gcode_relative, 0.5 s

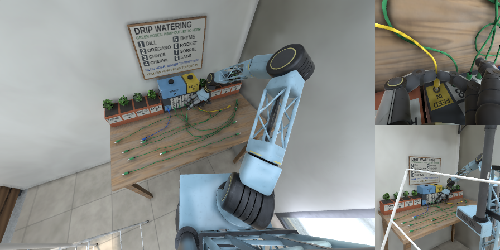R 783 95 832, 1 37 -93, -32 88 35, 0, tips 0 -14 158, 30 95 176, 0 9 161, -30 96 176. Base. Head -2 54. Camera 14 201 1605, 59 -2 -81, -3 -100 0

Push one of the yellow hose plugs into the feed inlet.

G91 G1 X8.2 Y5.4 Z4.8 A0.4 B-1.4 C4.3 S0.0
M100 (thumb) 0.0 2.4 -1.4
M100 (index) 0.0 -1.1 1.1
M100 (middle) 0.0 -3.7 -2.6
M100 (ring) 0.0 -1.2 0.3
